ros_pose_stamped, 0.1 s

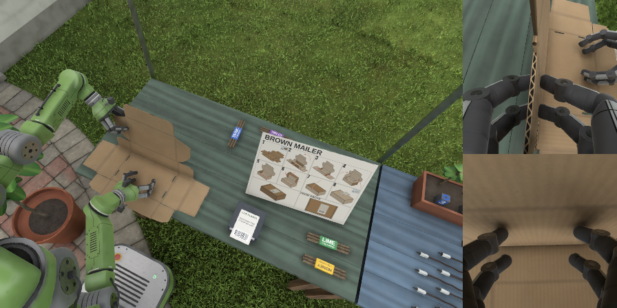R 461 -32 30, 76 1 -65, -1 100 0, 72, tips 19 -42 146, 18 45 146, -18 43 146, -18 -43 147. L 598 109 145, -6 -70 -71, -98 -8 17, 0, tips 19 6 139, 18 -8 140, -18 -9 141, -18 4 138. Base. Camera 201 -523 1079, 45 17 -88, 42 -91 3
right_pose: {position: {x: 0.4606, y: -0.0323, z: 0.0295}, orientation: {x: -0.003, y: 0.909, z: 0.004, w: 0.416}}
right_gripper: {position: 0.0716}
right_thumb: {thumb_x: 0.0186, thumb_y: -0.0424, thumb_z: 0.1463}
right_index: {index_x: 0.0184, index_y: 0.0452, index_z: 0.1462}
right_middle: {middle_x: -0.0184, middle_y: 0.0427, middle_z: 0.1464}
right_ring: {ring_x: -0.0184, ring_y: -0.0430, ring_z: 0.1470}
left_pose: {position: {x: 0.5983, y: 0.1085, z: 0.1453}, orientation: {x: 0.699, y: -0.604, z: 0.222, w: 0.311}}
left_gripper: {position: 0.0000}
left_thumb: {thumb_x: 0.0186, thumb_y: 0.0057, thumb_z: 0.1389}
left_index: {index_x: 0.0184, index_y: -0.0084, index_z: 0.1398}
left_middle: {middle_x: -0.0184, middle_y: -0.0091, middle_z: 0.1406}
left_ring: {ring_x: -0.0184, ring_y: 0.0039, ring_z: 0.1376}
base: {forward: 0.0000, left: 0.0000, turn_left: 0.000}

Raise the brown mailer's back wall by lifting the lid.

right_pose: {position: {x: 0.4604, y: -0.0340, z: 0.0224}, orientation: {x: -0.007, y: 0.910, z: 0.001, w: 0.414}}
right_gripper: {position: 0.0566}
right_thumb: {thumb_x: 0.0194, thumb_y: -0.0410, thumb_z: 0.1465}
right_index: {index_x: 0.0184, index_y: 0.0422, index_z: 0.1468}
right_middle: {middle_x: -0.0184, middle_y: 0.0426, middle_z: 0.1463}
right_ring: {ring_x: -0.0184, ring_y: -0.0418, ring_z: 0.1465}
left_pose: {position: {x: 0.5994, y: 0.1081, z: 0.1430}, orientation: {x: 0.701, y: -0.602, z: 0.223, w: 0.312}}
left_thumb: {thumb_x: 0.0184, thumb_y: -0.0014, thumb_z: 0.1355}
left_index: {index_x: 0.0184, index_y: 0.0045, index_z: 0.1328}
left_middle: {middle_x: -0.0184, middle_y: 0.0099, middle_z: 0.1298}
left_ring: {ring_x: -0.0184, ring_y: -0.0127, ring_z: 0.1288}
